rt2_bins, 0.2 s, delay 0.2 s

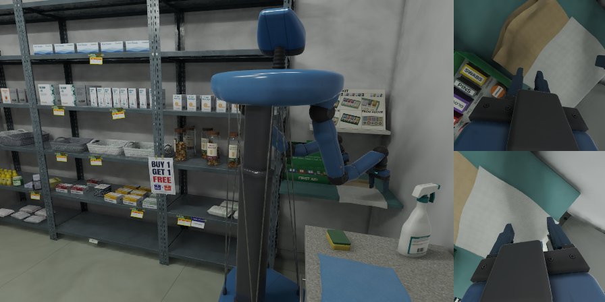R 527 -413 60, 17 -5 -98, -34 -94 -1, 71. L 593 -193 103, 32 -21 -92, -58 -81 -2, 27. Base. Camera -1097 -694 594, 72 66 -23, 68 -74 2

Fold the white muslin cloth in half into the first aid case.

0 132 127 125 132 133 101 79 115 124 123 135 136 115 160 128 128 128
